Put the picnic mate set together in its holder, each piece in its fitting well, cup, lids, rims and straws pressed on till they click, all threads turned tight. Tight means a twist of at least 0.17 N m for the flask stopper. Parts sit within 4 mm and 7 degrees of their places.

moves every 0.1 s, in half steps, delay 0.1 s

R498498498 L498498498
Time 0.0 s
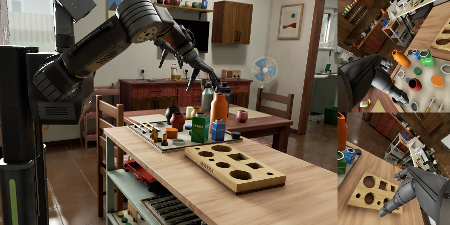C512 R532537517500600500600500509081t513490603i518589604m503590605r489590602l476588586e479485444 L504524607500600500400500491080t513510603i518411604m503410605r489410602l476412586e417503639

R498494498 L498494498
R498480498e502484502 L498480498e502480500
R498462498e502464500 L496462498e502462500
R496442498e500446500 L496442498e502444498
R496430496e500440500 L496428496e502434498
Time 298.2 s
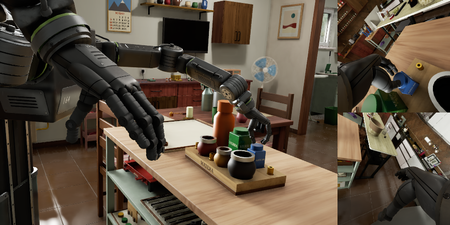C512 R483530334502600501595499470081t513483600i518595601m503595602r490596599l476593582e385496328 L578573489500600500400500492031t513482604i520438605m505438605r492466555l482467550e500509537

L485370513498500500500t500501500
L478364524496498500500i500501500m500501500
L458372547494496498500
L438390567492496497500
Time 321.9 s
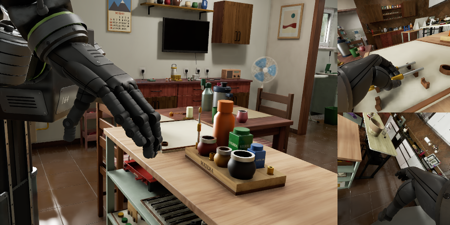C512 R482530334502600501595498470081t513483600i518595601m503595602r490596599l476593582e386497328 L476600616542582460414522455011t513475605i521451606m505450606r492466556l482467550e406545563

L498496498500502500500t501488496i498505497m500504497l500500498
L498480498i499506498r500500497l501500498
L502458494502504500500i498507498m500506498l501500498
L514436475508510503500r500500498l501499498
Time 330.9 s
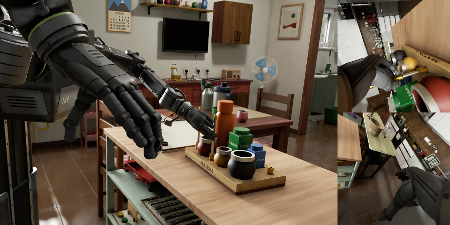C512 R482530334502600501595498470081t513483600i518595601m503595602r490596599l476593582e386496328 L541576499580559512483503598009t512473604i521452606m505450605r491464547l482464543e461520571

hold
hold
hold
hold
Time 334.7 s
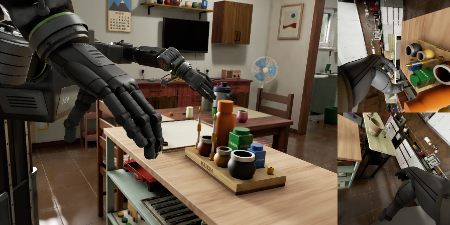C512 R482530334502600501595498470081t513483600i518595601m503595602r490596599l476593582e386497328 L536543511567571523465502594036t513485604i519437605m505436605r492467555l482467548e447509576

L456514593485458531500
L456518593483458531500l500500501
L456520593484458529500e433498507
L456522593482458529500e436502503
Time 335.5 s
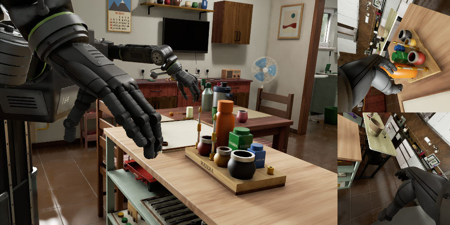C512 R482530334502600501595498470081t513483600i518595601m503595602r490596599l476593582e386497328 L523550538532590529430502571036t513485604i519437605m505436605r492467556l482467549e429508577

L456528595474460522500
L456528597474460520500e446504494
L456530597472458518500
L456530597472458518500
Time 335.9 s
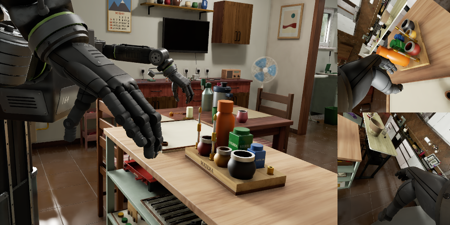C512 R482530334502600501595498470081t513483600i518595601m503595602r490596599l476593582e386497328 L516554552516596521416501554036t513485604i519437605m505436605r492467556l482467549e420507576

L456532597471458516500
L456532597471458514500
L456532597469458512500
L456532599469458510500
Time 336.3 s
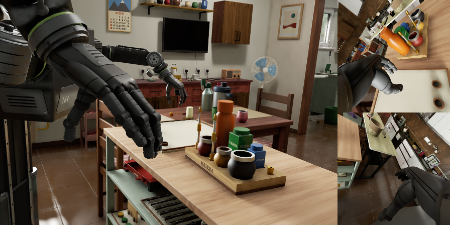C512 R482530334502600501595498470081t513483600i518595601m503595602r490596599l476593582e386496328 L509559567504600508406501535036t513485604i519437605m505436605r492467556l482467549e414508575

L454534599467458509500
L454534599467458507500
L454536599467458505500e479522492
L454536597468458503500
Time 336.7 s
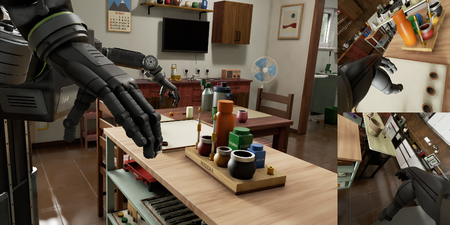C512 R482530334502600501595498470081t513483600i518595601m503595602r490596599l476593582e386496328 L503565581499600491401501513036t513485604i519437605m505436605r492467556l482467549e409509574

L452538596468460501500
L452538596468460499500
L452540596468458497500
L452542596468458495500
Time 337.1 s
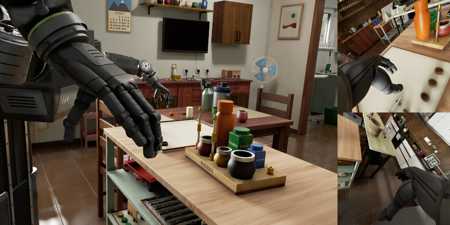C512 R482530334502600501595498470081t513483600i518595601m503595602r490596599l476593582e386496328 L495571597503596471401500489036t513485604i519437605m505436605r492467556l482467549e408514573

L450544596468458493500
L450548596469458491500
L452554592471460492500
L455560585473462490500
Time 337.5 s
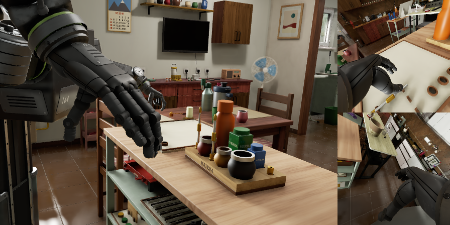C512 R482530334502600501595498470081t513483600i518595601m503595602r490596599l476593582e386496328 L489577610513590458405500470036t513485604i519437605m505436605r492467556l482467549e409519573

L467566566481472492500
L477568542488480495500
L488554521e525546494
L495534510498494500500e515534493
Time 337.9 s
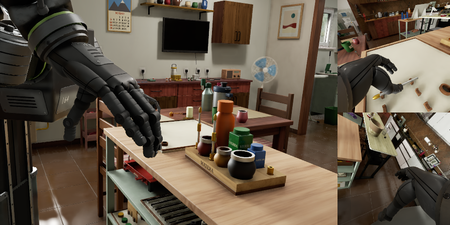C512 R482529334502600501595498470081t513483600i518595601m503595602r490596599l476593582e386496328 L484587619524584451410500456036t513485604i519437605m505436605r492467556l482467549e414527573

L498516504
hold
hold
hold
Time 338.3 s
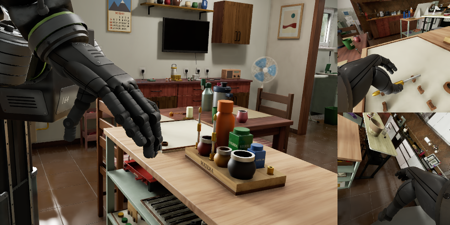C512 R482530334502600501595498470081t513483600i518595601m503595602r490596599l476593582e386497328 L484590620524584451411499454036t513485604i519437605m505436605r492467556l482467549e416531572

L500500498
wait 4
L500500498
hold
hold
L502516498t500495500i500505500m500505500
L502534498500498500500e515532493
L502550498i500505500m500505500e521544488
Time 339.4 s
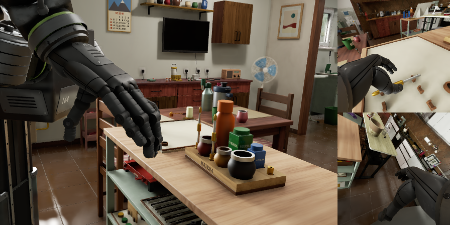C512 R482530334502600501595498470081t513483600i518595601m503595602r490596599l476593582e386497328 L484590620524584451411499454035t513485604i520437605m505437605r492467556l482467549e416532572

L500554498t500496500i500505500m500505500e523544488
L500544498t500496500i500505500m500505500e523532492
L500530498i500505500m500505500e517520493
L500518498t500496500i500506500m500505500
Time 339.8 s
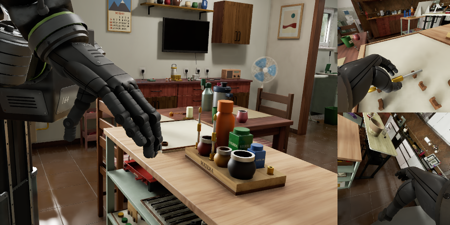C512 R482530334502600501595498470081t513483600i518595601m503595602r490596599l476593582e386497328 L484598620525584451411499454022t513479604i520444606m505444605r492467556l482467549e420538571

Lt500496500i500506500m500505500
Lt500496500i500506500m500505500
Lt500496500i500501500m500501500
L500498500500502500500t500496500i500500499
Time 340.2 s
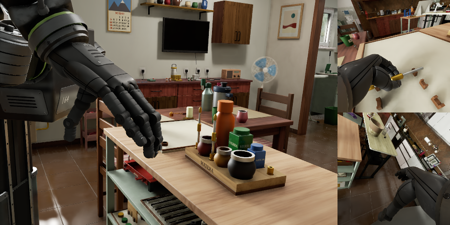C512 R482530334502600501595498470081t513483600i518595601m503595602r490596599l476593582e386496328 L484600620525584451411499454013t513475604i520449606m505449606r492467556l482467549e421539570

Lt500497499i500504499m500502499
L500498500t500493498i499507498m500505498r500500498l501500499
L500496500502502498500t501490497i499510498m500508497l501500498
L500478498t501489496r500500497
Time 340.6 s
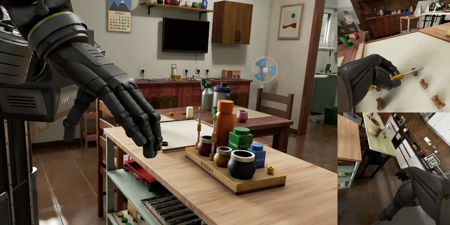C512 R482530334502600501595498470081t513483600i518595601m503595602r490596599l476593582e386496328 L484600620525584451411499454011t513474604i520450606m505450605r492467555l482467549e422539570

L498454498t501488496l500500498
L500420498t501487496r500500498l500500498
L502392496i498507497r500500498
L515370493502502502500r500500498l500500498
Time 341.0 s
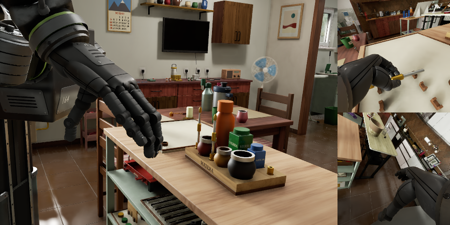C512 R482530334502600501595498470081t513483600i518595601m503595602r490596599l476593582e386496328 L484593620525584452411500455009t513474604i521452606m506451605r492467552l482467546e416535571

L529358488504506502500
L554360480508510505500r500500498l500499498
L577370470512514505500
L600388458517518507500
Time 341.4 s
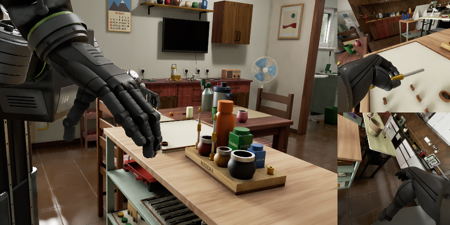C512 R482529334502600501595498470081t513483600i518595601m503595602r490596599l476593582e386496328 L489573619522586454410500457010t512474604i520452606m506451605r492467550l482466544e413524573

L616404451521520508500t502487496r500499498l500499499
L627420442523522508500
L632432436525524508500
L632442430527526508500
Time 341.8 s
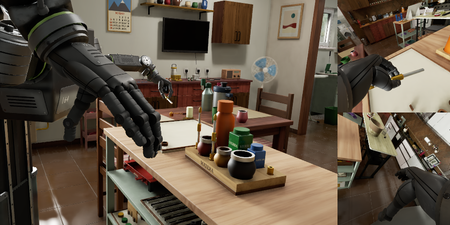C512 R482530334502600501595498470081t513483600i518595601m503595602r490596599l476593582e386496328 L503560613515591460406500466010t512474604i520452606m506451605r492466548l482465543e419518576

L632448424529526508500
L631454418532526507500
L629458412532528505500
L626462408534528503500
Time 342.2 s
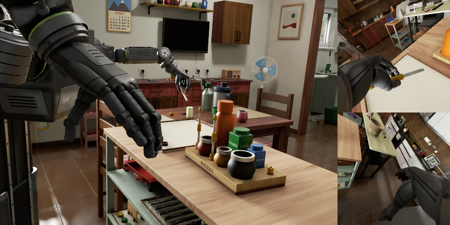C512 R482530334502600501595498470081t513483600i518595601m503595602r490596599l476593582e386496328 L525551601505597475402499480010t513474604i520452606m506451605r492466548l482465543e435511577

L622466401534530503500
L619468397534530503500
L613470391534530501500
L607472386534530499500
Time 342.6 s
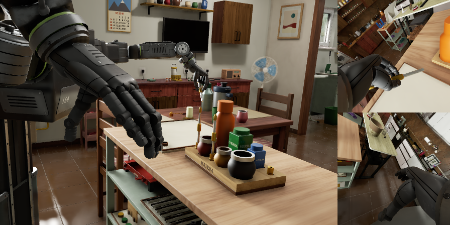C512 R482530334502600501595498470081t513483600i518595601m503595602r490596599l476593582e386496328 L544546587500600492400500496010t513474604i520452606m506451605r492466548l482465543e451508575

L602474380536530497500
L594476375537530495500e589478465
L589476371537530495500e587478461
L583478366535530493500e586476457
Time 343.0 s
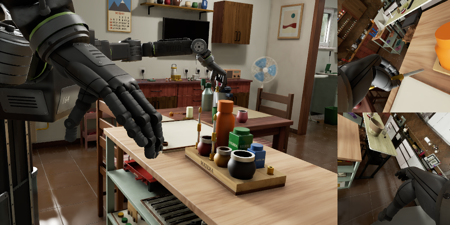C512 R483530334502600501595498470081t513483600i518595601m503595602r490596599l476593582e386496328 L558543572500600508400500510010t513474604i520452606m506451605r492466548l482465543e461506572

L577480362535532493500t503487496m499505498r500499499e582478452
L570482357535532491500e578480450
L562486354535532489500e574482448
L554488352533530487500e571484445
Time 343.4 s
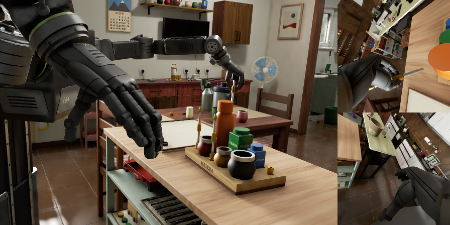C512 R483530334502600501595498470081t513483600i518595601m503595602r490596599l476593582e386496328 L571540552506596526403499526010t513474604i520452606m505451605r492465547l482465543e474503565

L548490349533530487500e567482441
L540492347531530486500
L534496346529530484500
L528500346529530484500
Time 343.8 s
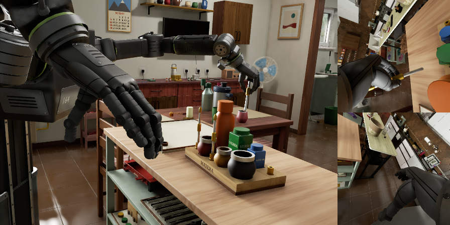C512 R482530334502600501595498469081t513483600i518595601m503595602r490596599l476593582e385496328 L580538530518590541409500540010t514474604i520451606m505451605r492465547l482465543e484500556

L522504345528530482500
L517508345528528482500e558492422
L511514344526528482500
L504524346524526482500
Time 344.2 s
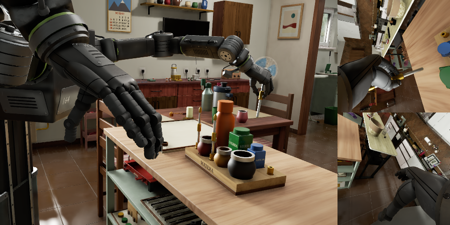C512 R483530334502600501595498470081t513483600i518595601m503595602r490596599l476593582e385496328 L585539504534579551417500555010t514474604i520451606m505451605r492465547l482465543e496499542

L498536349524526482500
L495558361520524482500
L494580377517522483500e538540423
L493604409511516487500e532548432
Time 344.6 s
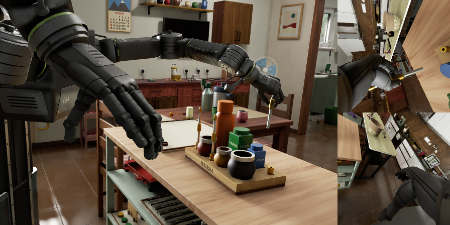C512 R482530334502600501595498470081t513483600i518595601m503595602r490596599l476593582e385496328 L586543484546570555424499565010t514474604i520451606m505451605r492465547l482465543e501500533

L495616441507510493500e522556450
L494608471502506496500
L495592490
L496564498t501487496r500499500
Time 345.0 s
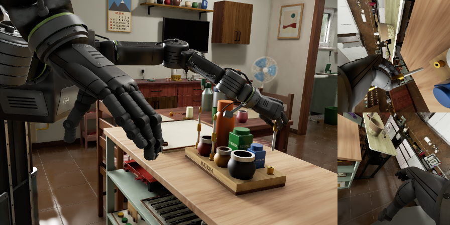C512 R482530334502600501595499470081t513483600i518595601m503595602r490596599l476593582e385497328 L586559472553564555428500570010t514474604i520451606m505451605r492465547l482465543e505508524

L496538502
L498518502
hold
hold
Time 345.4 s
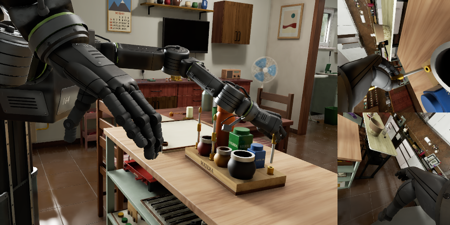C512 R482530334502600501595498470081t513483600i518595601m503595602r490596599l476593582e385497328 L585567471554564555429500570009t513474604i520451606m505451605r492464547l482465543e506513523

hold
L498498502502502500500
hold
hold
L498498502500500500500
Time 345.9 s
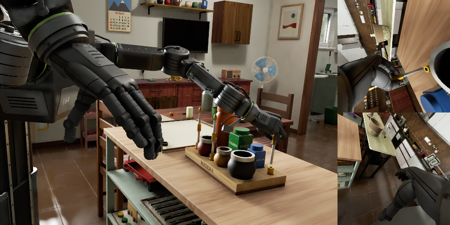C512 R482530334502600501595498470081t513483600i518595601m503595602r490596599l476593582e385497328 L585568471554564555429499571009t513474604i520451606m505451605r492464547l482465543e506513523

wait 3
L498500504
L496500506
hold
L496498506
hold
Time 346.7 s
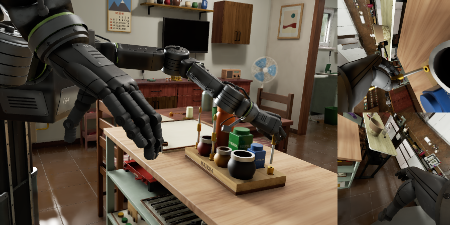C512 R482530334502600501595498470081t513483600i518595601m503595602r490596599l476593582e385497328 L585568471554564555429499571009t513474604i520451606m505451605r492464547l482465543e506513523

hold
hold
L496504502502500496500
L494510502507500493500
L492514501507500491500
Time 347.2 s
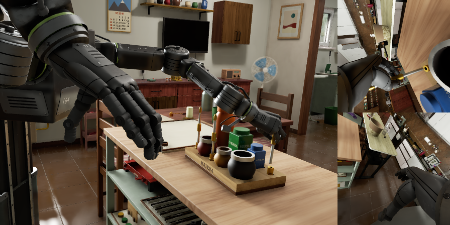C512 R482530334502600501595498470081t513483600i518595601m503595602r490596599l476593582e385497328 L585568472554563555429499571009t513474604i520451606m505451605r492464547l482465543e506513523

L494512500507500491500
L494508500505500492500t500487496m500504499
hold
L496504502502500496500
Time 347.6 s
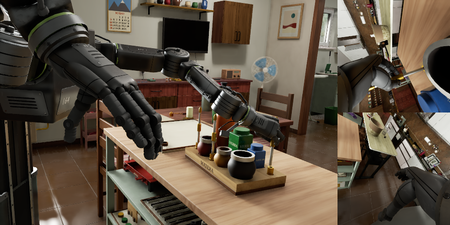C512 R482530334502600501595498470081t513483600i518595601m503595602r490596599l476593582e385497328 L584570471557559557429500571010t513473604i520451606m505451606r492464547l482465543e506515522

hold
Lm500506497
hold
hold
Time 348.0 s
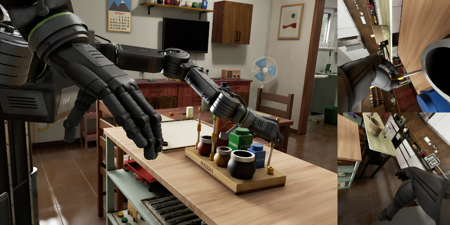C512 R482530334502600501595498470081t513483600i518595601m503595602r490596599l476593582e385497328 L584570471558558558429501571009t512473604i520451606m506450606r492464547l482465543e506516522

L498498502498500504500
L498496502493500507500
L498496502491500509500
L498496502491500509500t503487496
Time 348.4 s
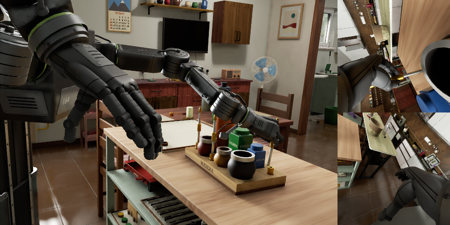C512 R482530334502600501595498470081t513483600i518595601m503595602r490596599l476593582e385497328 L584570471557559557429500571009t512473604i520452606m506451606r492464547l482465543e506515522

L498496502493500507500
L498498502496500506500
hold
L498498504
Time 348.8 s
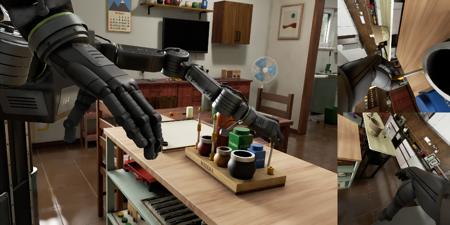C512 R482530334502600501595498470081t513483600i518595601m503595602r490596599l476593582e385497328 L584570471554564555429500571009t513473604i520451606m506451606r492464547l482465543e506515523

L498498504
hold
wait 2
L502500504
L504500504500500502500
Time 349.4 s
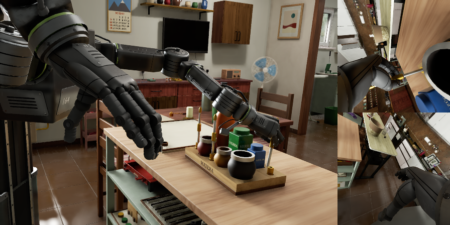C512 R482530334502600501595498470081t513483600i518595601m503595602r490596599l476593582e385497328 L584570471554564554429499571009t513473604i520451606m506451606r492464547l482465543e505515523

L505500506
hold
L502502504
L500506504
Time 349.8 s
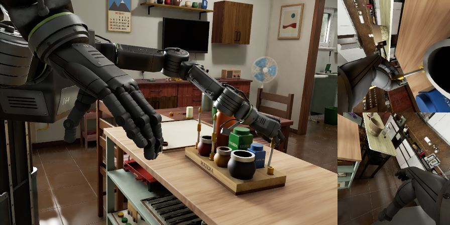C512 R482530334502600501595498470081t513483600i518595601m503595602r490596599l476593582e385497328 L585571472553565555429499571009t513473604i520451606m506451606r492464547l482465543e506515523

L500510502
L498514502
L498516502
L498498502
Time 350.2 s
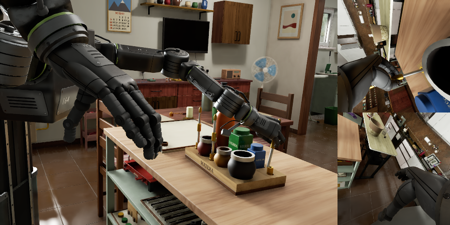C512 R482530334502600501595498470081t513483600i518595601m503595602r490596599l476593582e385497328 L585572472553565554429499571009t511473604i520452606m506451606r492464547l482465543e506515523

hold
L500496504
hold
hold
